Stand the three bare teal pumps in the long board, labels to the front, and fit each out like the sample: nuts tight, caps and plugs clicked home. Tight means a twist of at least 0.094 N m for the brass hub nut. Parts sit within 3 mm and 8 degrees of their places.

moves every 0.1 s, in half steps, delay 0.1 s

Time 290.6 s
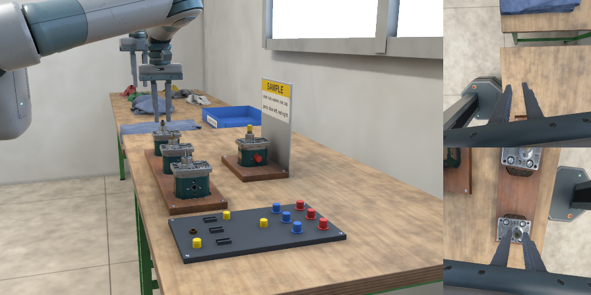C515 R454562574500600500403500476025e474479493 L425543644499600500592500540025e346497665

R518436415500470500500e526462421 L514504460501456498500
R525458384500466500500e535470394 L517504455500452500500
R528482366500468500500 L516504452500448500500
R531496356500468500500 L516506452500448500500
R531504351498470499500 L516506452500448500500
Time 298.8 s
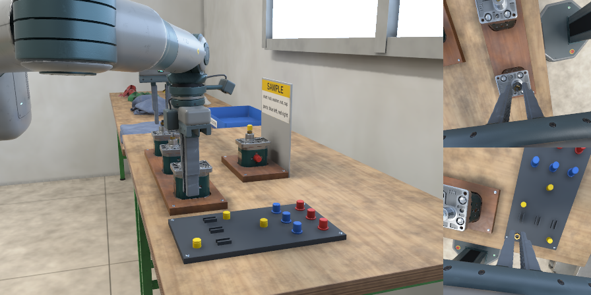C515 R484575448500600500538500408012e458497367 L454565575500600501402500478025e410489647

R488458570502448501500
R489458569500448500500
R489458569500450500500
R488458570500450500500e542466565
R488458570500450500500e541470564
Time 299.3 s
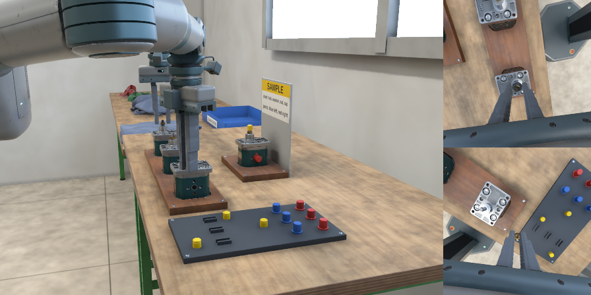C515 R482567461500600500568500426012e467492378 L454565575500600501402500478025e410489647

R488458570500450500500e538468565
R489458569500450500500
R490462567502450501500
R490468562502448501500
R490482553502450501500
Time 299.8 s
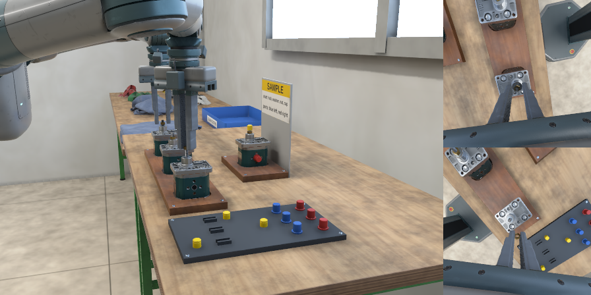C515 R480559475500600500589500453012e474486391 L454565575500600501402500478025e409489647

R492498541500454500500
R495514527500460500500
R497520514501470498500
R498518508501480498500
hold
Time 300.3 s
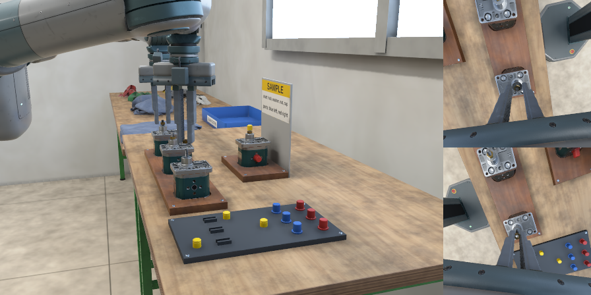C515 R479558483499600500598501482012e478487398 L454565575500600501402500478025e409489647

R497506501500494500500
R498502499
hold
hold
hold
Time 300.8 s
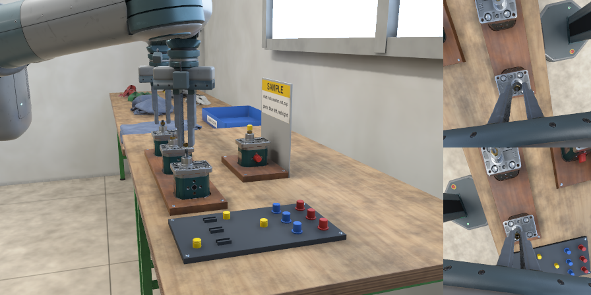C515 R479560484500600500599500487012e479488399 L454565575500600501402500478025e409489647

hold
hold
R496498498
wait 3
R499500497
R499502497
R499510497
R498514499
hold
R497506501
